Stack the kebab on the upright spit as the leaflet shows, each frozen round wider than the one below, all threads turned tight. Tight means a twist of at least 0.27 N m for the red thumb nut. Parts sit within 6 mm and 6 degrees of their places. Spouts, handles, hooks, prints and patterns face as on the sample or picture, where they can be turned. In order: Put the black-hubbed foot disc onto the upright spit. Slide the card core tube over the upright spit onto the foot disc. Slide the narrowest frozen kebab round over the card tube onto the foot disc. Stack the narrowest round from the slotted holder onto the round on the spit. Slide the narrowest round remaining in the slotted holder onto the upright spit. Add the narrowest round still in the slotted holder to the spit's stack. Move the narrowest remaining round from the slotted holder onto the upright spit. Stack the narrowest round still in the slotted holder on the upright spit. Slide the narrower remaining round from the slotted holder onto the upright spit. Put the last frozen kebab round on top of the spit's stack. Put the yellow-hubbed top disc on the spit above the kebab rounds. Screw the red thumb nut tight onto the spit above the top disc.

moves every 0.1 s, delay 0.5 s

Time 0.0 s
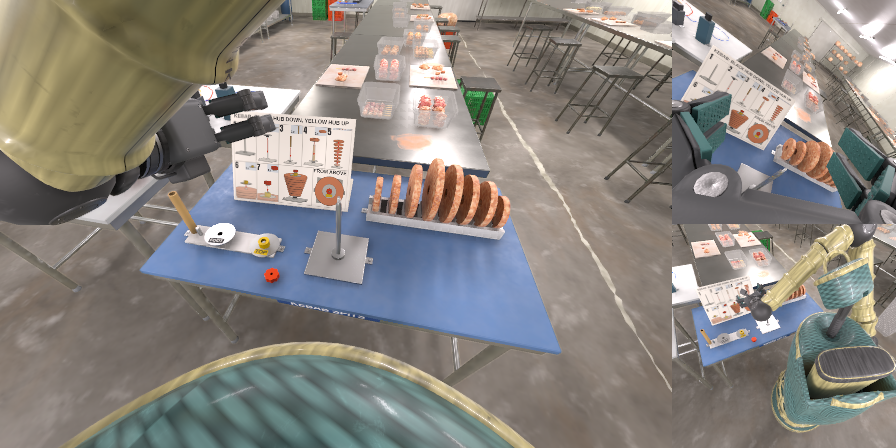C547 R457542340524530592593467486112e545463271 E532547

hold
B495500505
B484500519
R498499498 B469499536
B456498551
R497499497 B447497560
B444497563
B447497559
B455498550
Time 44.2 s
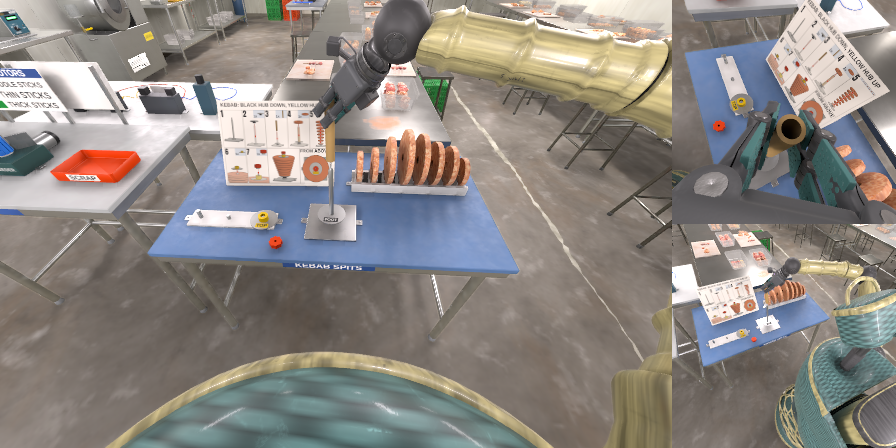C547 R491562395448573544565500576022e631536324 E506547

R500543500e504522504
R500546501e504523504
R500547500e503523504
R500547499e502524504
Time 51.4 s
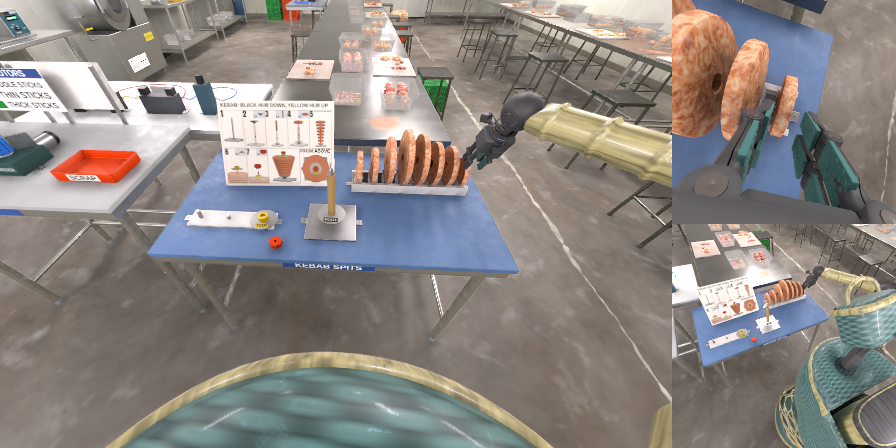C547 R610615431503588548600500494033e662560296 E506547

hold
hold
hold
R499500499500500500467
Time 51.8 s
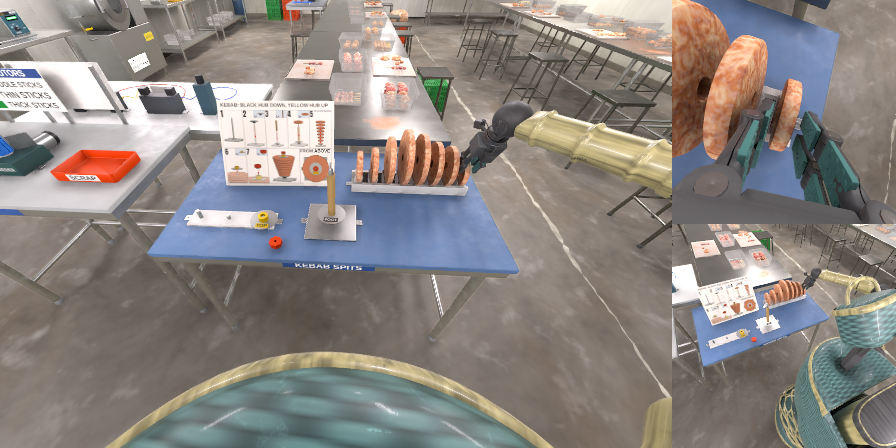C547 R609622435503588547600500494033e660562300 E506547

hold
hold
hold
hold
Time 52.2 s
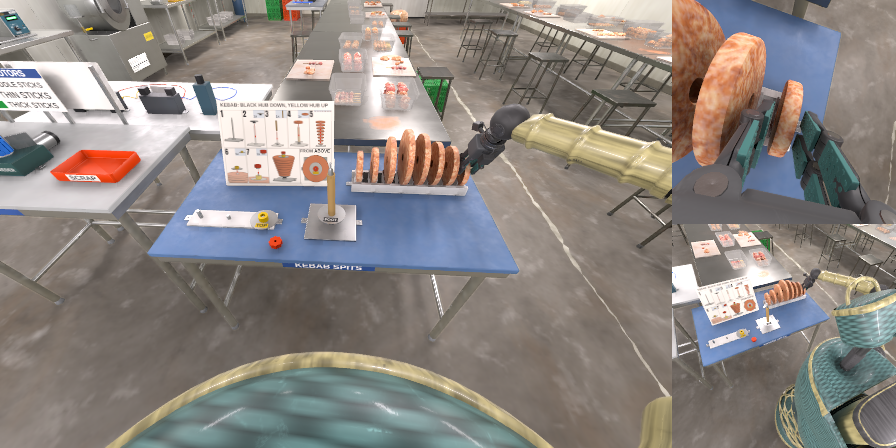C547 R609624436503588547600500494033e660563301 E506547

hold
hold
hold
hold
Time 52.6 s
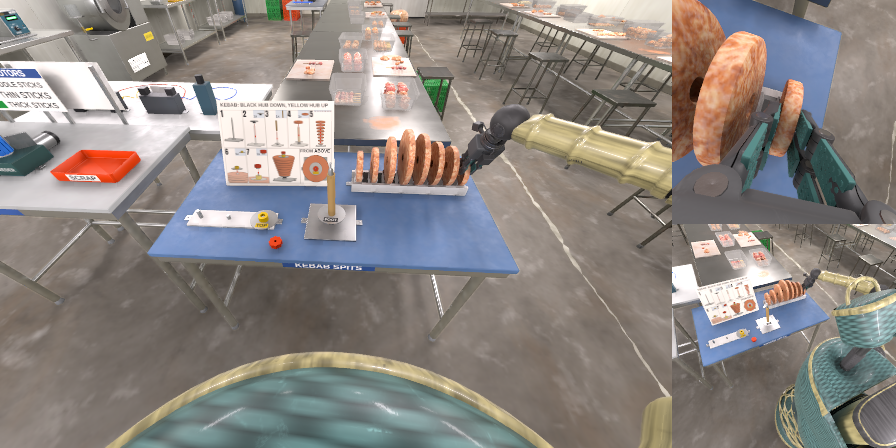C547 R609624436503588547600500494020e660563301 E506547

hold
R499493500
R499482500
R500469496500501500500
R501459488501502501500
R498454481502504503500e510490482
R494452475504506505500
R487455473505506509500
R477456473506506513500
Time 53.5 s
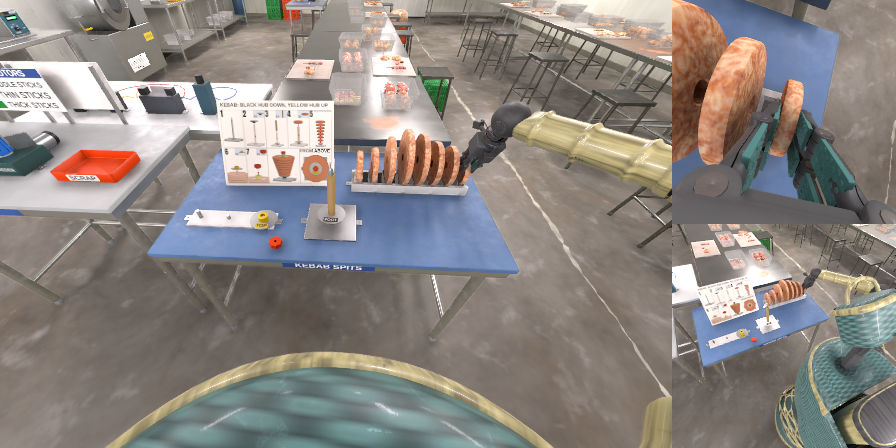C547 R609621436503588547600500494020e660562300 E506547

R468462476506505516500
R460468480506503518500
R454475484506502519500
R451479487506501519500e503508496
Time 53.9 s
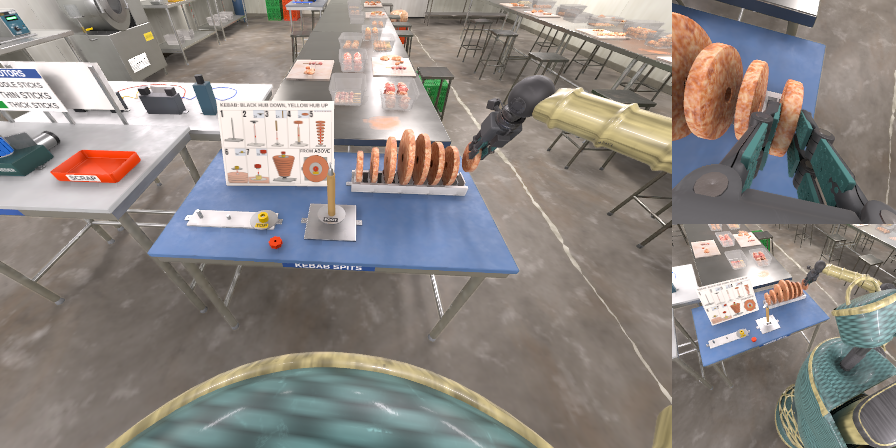C547 R608603428502587550599504489020e663557293 E506547

R447484488505500519500e502509499
R445488489505499520500
R443490490505499520500
R443494490504499519500
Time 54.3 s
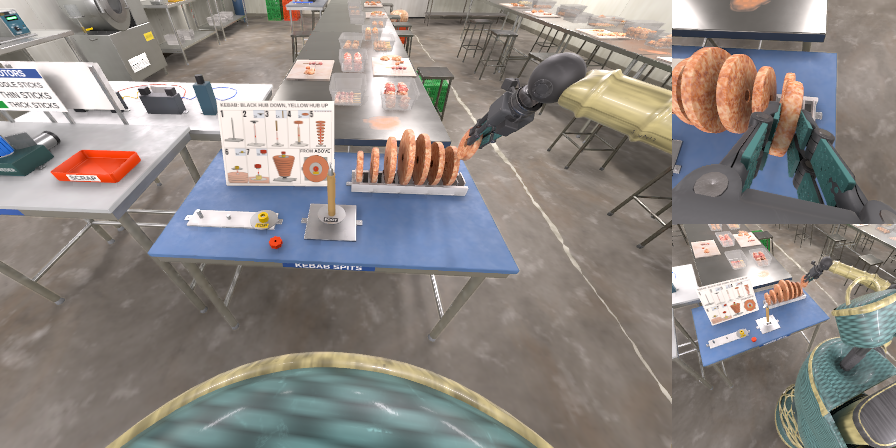C547 R596587418487581558595527483020e668555284 E506547

R443497489504498518500
R443499489504498518500e496514512
R443501488504498519500
R443504487503498519500
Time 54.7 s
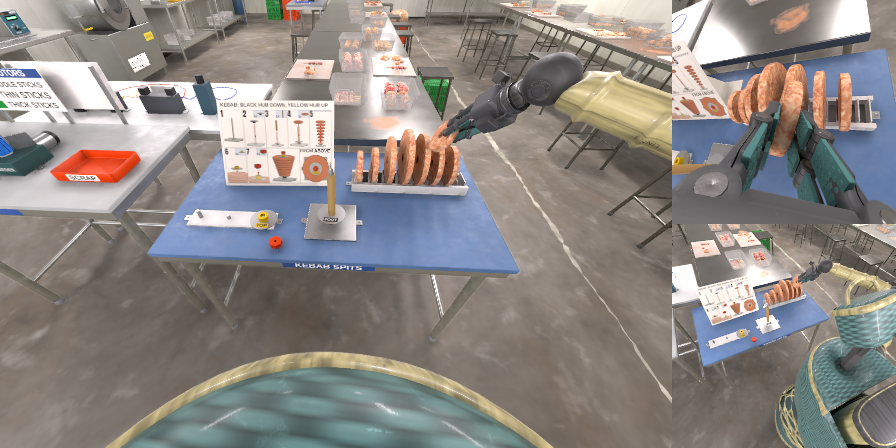C547 R574579413467570564583553485020e669557284 E506547

R443505485503498519500
R445506483502498519500e491529519
R449508482502497518500
R455509483502497517500
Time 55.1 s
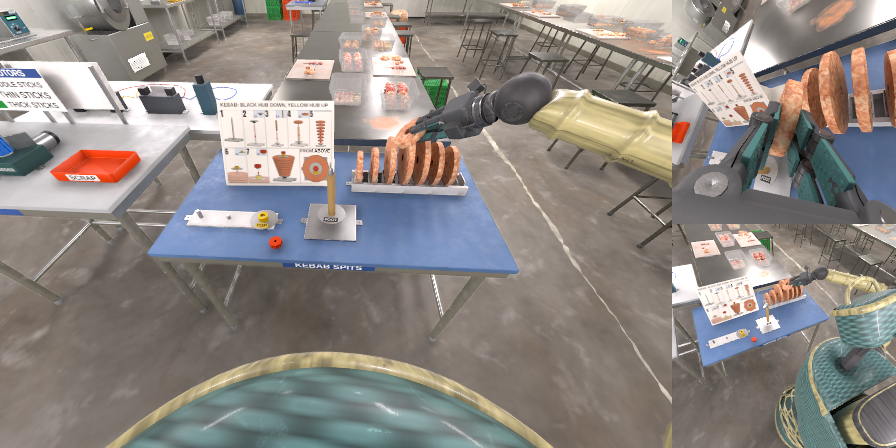C547 R551578408449555566567574490020e667561288 E506547

R459509483501497516500e488543516
R465510483501498515500e488548512
R469511483501498514500
R474511485500498514500
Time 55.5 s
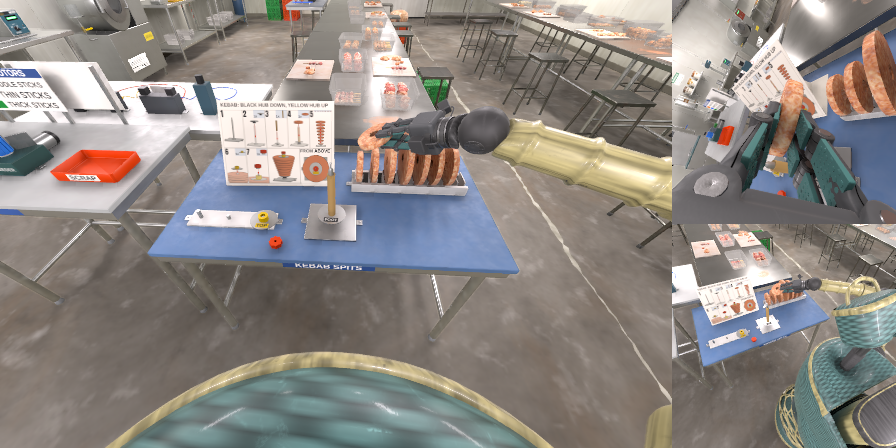C547 R527580402435536567544590495020e664569296 E506547

R481510489499498512500
R488509492500498509500
R495504496500499505500
hold
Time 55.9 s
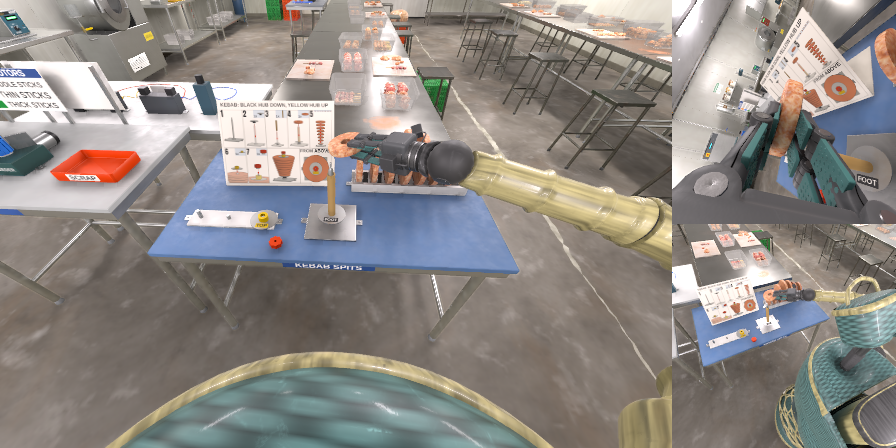C547 R509584394426519564523597497020e658587303 E506547

hold
R499503497
R500507494
R500513496
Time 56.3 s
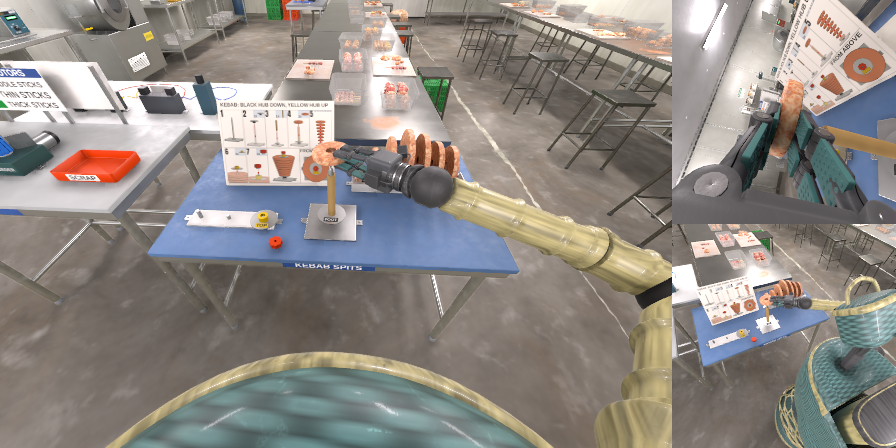C547 R501588389422507562506600497020e653607304 E506547

R500518499
R500523500
R500524500
R499523499
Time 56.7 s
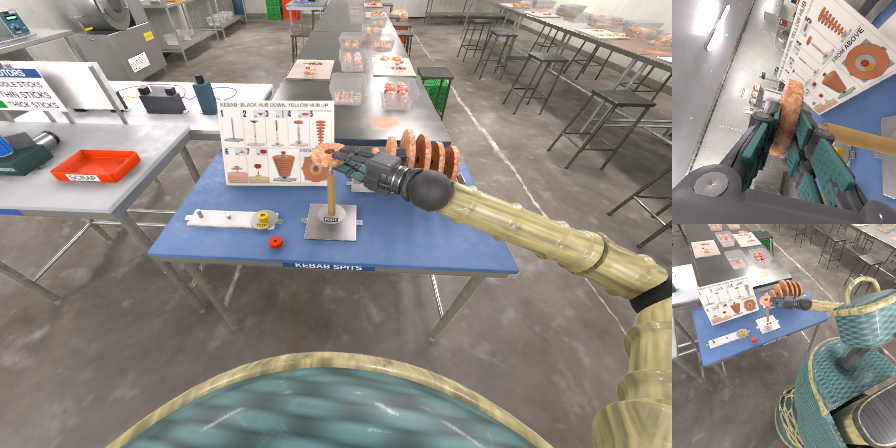C547 R501589389422506562504600496020e653608303 E506547

R499523499
R500529500
R500538500
R500543500
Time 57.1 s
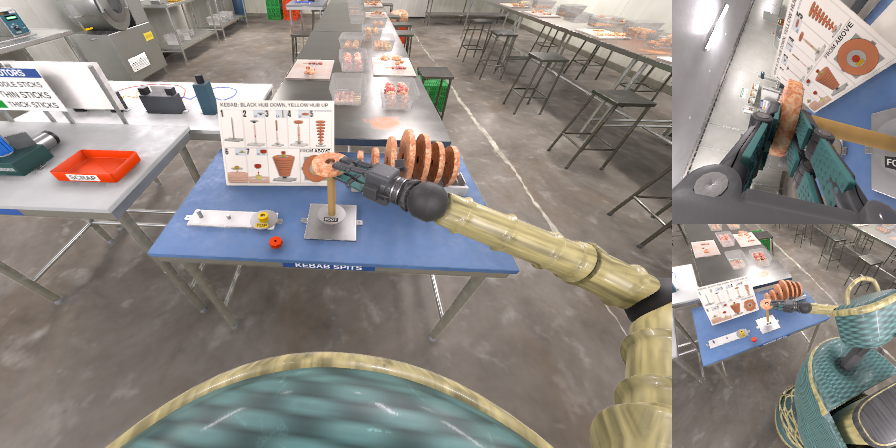C547 R501596387422506562504600496020e653614301 E506547

R500544500
R500543499
R500539499
R500528499
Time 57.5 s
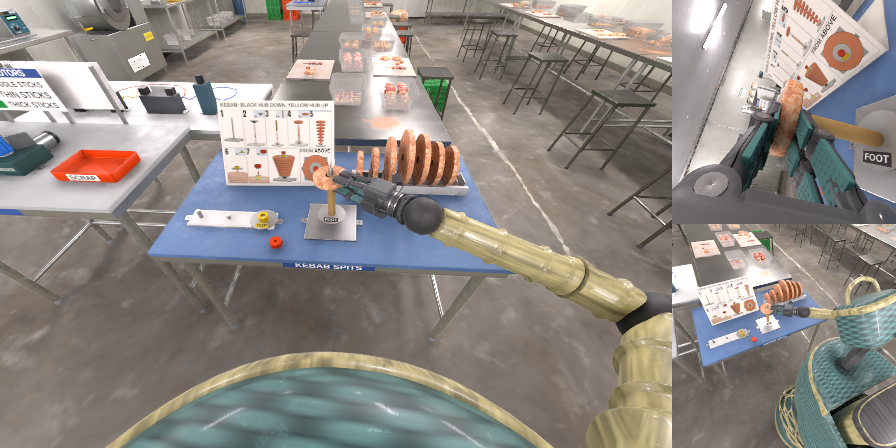C547 R501607387422506562504600496020e652622297 E506547

R499517500
R499508500
hold
hold
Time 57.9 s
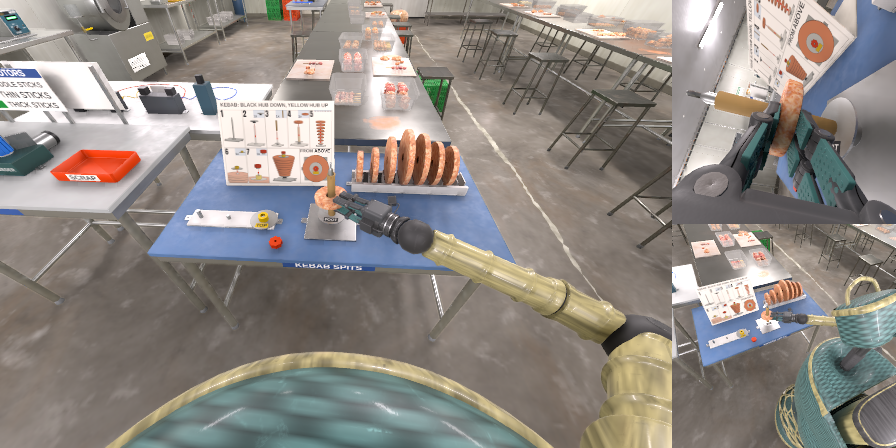C547 R501626387422506562504600496020e649635291 E506547

hold
hold
R500499500501500500513
hold
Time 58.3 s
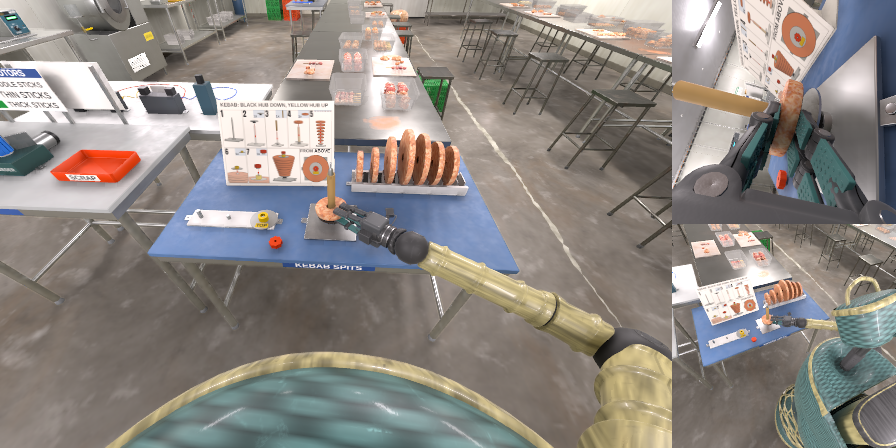C547 R501635387422506562504600496020e648641288 E506547

R499500500500500500500
hold
hold
hold
R501500499
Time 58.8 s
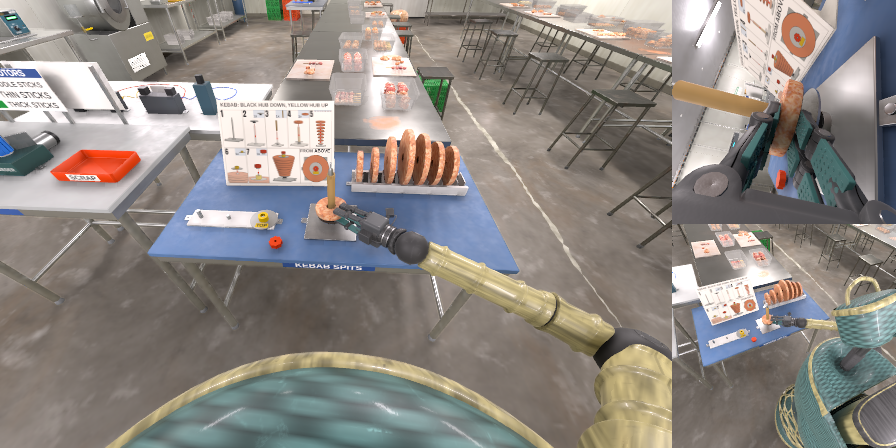C547 R501635387422505562504600497023e648641288 E506547

R504500496
R508501493
R510504492
R509508492
R510509492
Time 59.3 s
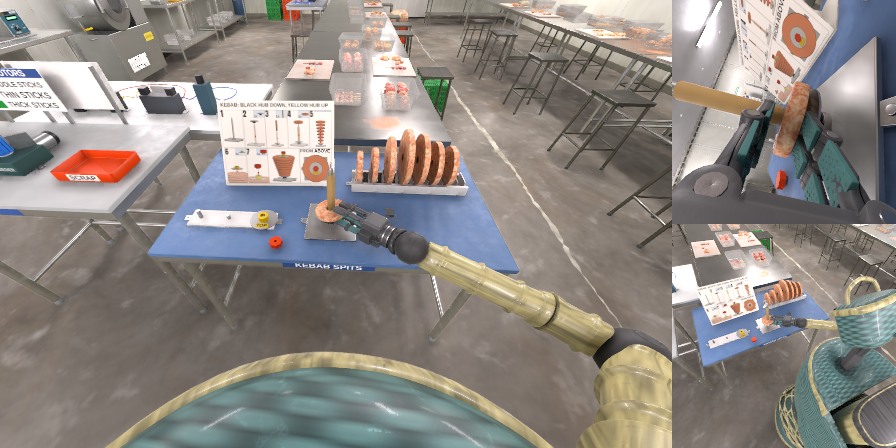C547 R501635387422505562504600497033e648641288 E506547

R511505492500500498500
R509501494499501492500
R506498499498502486500
R504495504498501482500e512451526
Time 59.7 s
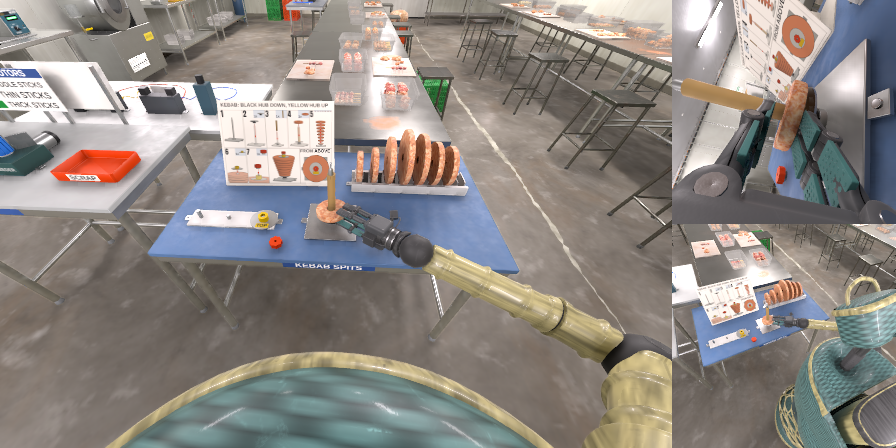C547 R504636385422505562504600497033e650640285 E506547

R505494508498501481500e507454527
R504493510497500481500e503455529
R503492512497500482500e500455530
R503489515497500483500e498453530
